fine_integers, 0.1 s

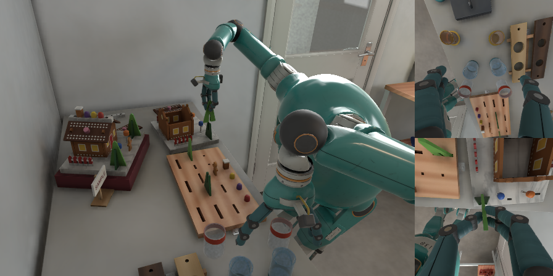R 387 -226 144, 1 -5 -100, 29 -96 5, 0, tips 0 -8 145, 12 9 146, -12 9 146. L 377 492 194, 1 0 -100, 100 -7 1, 126, tips 0 75 145, 12 -74 147, -12 -74 147. Base. Camera 593 865 652, -16 -85 -51, -99 17 3
38663,-22623,14392,30558,4522,114,10,0,-840,14496,1152,894,14615,-1152,866,14637,37697,49180,19355,22919,21358,68,12610,0,7514,14544,1152,-7407,14654,-1151,-7407,14654,0,0,0

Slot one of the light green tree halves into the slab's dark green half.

38762,-22641,14293,30454,4644,86,0,0,1219,13374,1152,-576,13963,-1151,-744,13919,37696,49182,19360,22919,21356,69,12610,0,7514,14544,1152,-7407,14654,-1151,-7407,14654,1,-9,-1
